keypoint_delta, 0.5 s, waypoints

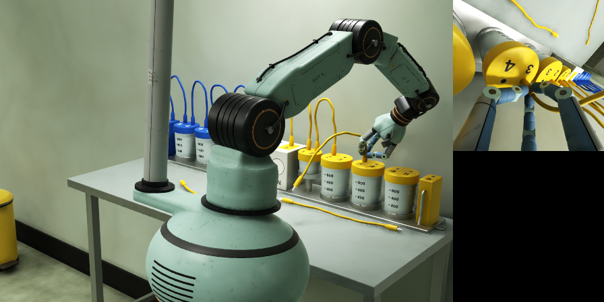R 418 506 1799, -44 78 44, -55 -62 56, 7, tips 0 -8 141, 11 8 145, -10 8 145. Base. Camera 676, 0 27 96, 100 0 0

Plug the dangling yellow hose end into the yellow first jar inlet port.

R503465494519521480481478519t500480506i513506501m486507502 B500500500
